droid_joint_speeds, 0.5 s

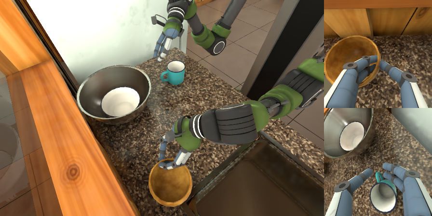R joints 9 20 127 42 -93 122, 619 -220 961, 57 0 -82, -41 -87 -28, 23, tips 0 -21 145, 12 19 147, -12 19 146. L joints -2 46 68 41 -80 74, 847 115 894, 66 -4 -75, -12 -99 -5, 0, tips 0 10 144, 12 -7 146, -12 -6 146. Torso joints 457. Camera 936 261 1374, -33 -51 -80, -81 59 -4

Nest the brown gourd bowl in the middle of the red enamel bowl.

[0.00, 0.00, 0.00, 0.00, 0.00, 0.00, 0.82, 0.000, 0.000, 0.000, 0.000, 0.000, 0.000, 0.000, 0.000, 0.000, -0.11, 0.22, 0.11, -0.05, -0.24, 0.23, 1.00, 0.000, 0.000, 0.000, 0.000, 0.000, 0.000, 0.000, 0.000, 0.000, 0.000]
